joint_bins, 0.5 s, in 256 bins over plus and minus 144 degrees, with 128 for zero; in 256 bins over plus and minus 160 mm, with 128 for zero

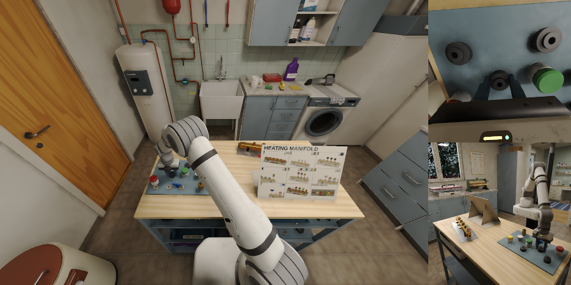R joints -41 53 85 0 42 40, 525 406 24, 0 0 -100, 2 -100 0, 38. Torso joints 575. Base. Head 0 42. Camera 7 150 753, 74 0 -67, 0 -100 0

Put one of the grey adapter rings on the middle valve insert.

129 124 129 128 131 125 0 128 128 128 128 128 128
